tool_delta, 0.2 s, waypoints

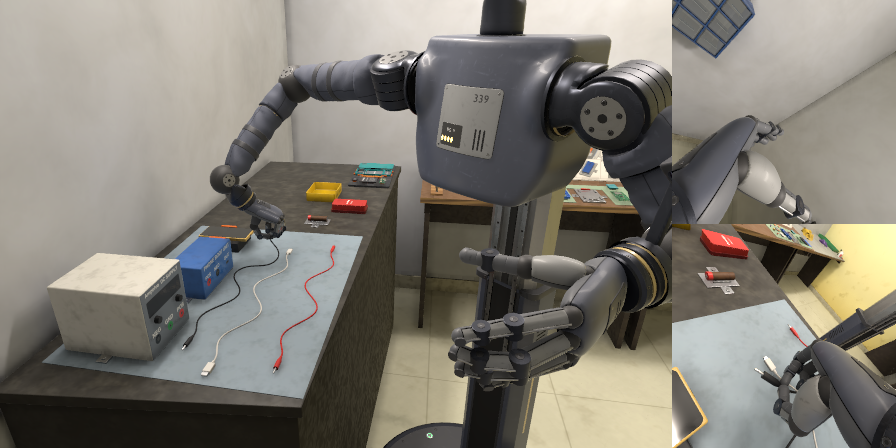R -192 548 1170, -2 100 5, 97 0 24, 0, tips 18 38 107, 19 51 108, 6 44 63, -10 41 56, -22 41 52. L 114 224 356, -96 5 28, 27 -16 95, 96, tips 15 12 123, 21 -106 124, 4 -106 125, -13 -107 122, -28 -104 102. Base. Camera 603, -1 39 92, 100 2 0

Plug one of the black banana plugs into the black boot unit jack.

R465492494502500471500t504523484i506479483m500500500r500501499l500500500 L500500500 B500500500
